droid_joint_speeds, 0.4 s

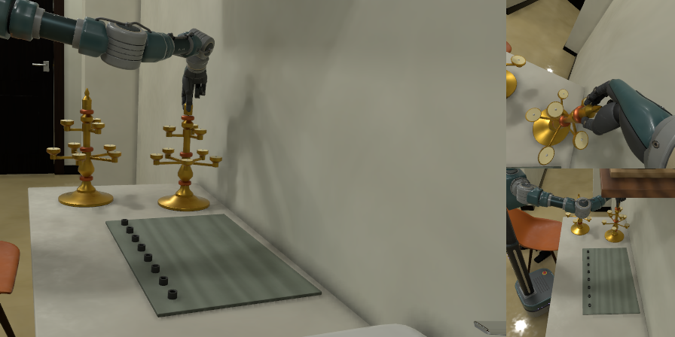R joints 74 43 -65 56 95 -65 -39, 700 -265 321, 0 1 -100, 71 71 1, 23, tips 15 26 124, 24 63 126, 7 65 126, -10 41 66, -21 39 59. Torso joints 831. Base. Camera -602 -1402 495, 81 55 -20, 57 -82 7

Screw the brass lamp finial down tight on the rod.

[0.04, 0.18, -0.29, 0.70, -1.19, 0.23, 2.45, 0.94, 0.002, 0.016, -0.005, -0.001, -0.013, -0.004, 0.000, -0.014, -0.005, 0.000, 0.000, -0.009, 0.002, 0.003, -0.008, 0.000, 0.000, 0.000, 0.000]
